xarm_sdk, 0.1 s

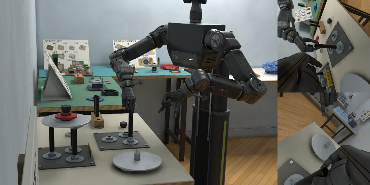R 506 60 157, 0 0 -100, 43 90 1, 10, tips 16 24 105, 13 56 106, 5 38 58, -8 35 52, -18 34 47. L 481 285 201, 57 0 -82, 0 100 0, 61, tips 13 11 103, 13 -89 104, 5 -37 63, -8 -34 56, -18 -33 50. Base. Camera 1575 1510 649, -59 -78 -21, -80 60 2
right.set_servo_cartesian([506.2, 60.0, 157.1, 179.6, 0.1, 154.8])
right.set_gripper_position(108)
right.move_thumb(16.3, 24.1, 105.2)
right.move_index(12.7, 55.7, 105.5)
right.move_middle(5.1, 38.1, 58.3)
right.move_ring(-8.2, 34.8, 51.5)
right.move_little(-18.3, 34.3, 47.2)
left.set_servo_cartesian([481.3, 285.1, 201.3, 179.8, 35.1, 179.8])
left.set_gripper_position(641)
left.move_thumb(12.7, 10.6, 103.2)
left.move_index(12.6, -88.8, 103.8)
left.move_middle(4.8, -36.8, 62.7)
left.move_ring(-8.4, -33.7, 55.8)
left.move_little(-18.3, -32.7, 50.3)
base.move(0.0, 0.0, 0.0)

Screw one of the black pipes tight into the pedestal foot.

right.set_servo_cartesian([506.3, 60.0, 157.2, 179.7, 0.1, 154.7])
right.set_gripper_position(140)
right.move_thumb(11.8, 22.0, 105.3)
right.move_index(16.2, 58.2, 105.5)
right.move_middle(5.0, 38.1, 58.3)
right.move_ring(-8.2, 34.8, 50.8)
right.move_little(-18.1, 34.3, 47.3)
left.set_servo_cartesian([481.2, 285.2, 201.3, 179.8, 35.1, 179.8])
left.set_gripper_position(646)
left.move_thumb(12.6, 10.3, 103.3)
left.move_index(13.0, -89.0, 104.2)
left.move_middle(4.8, -36.7, 62.6)
left.move_ring(-9.0, -33.9, 55.8)
left.move_little(-18.1, -32.5, 50.7)
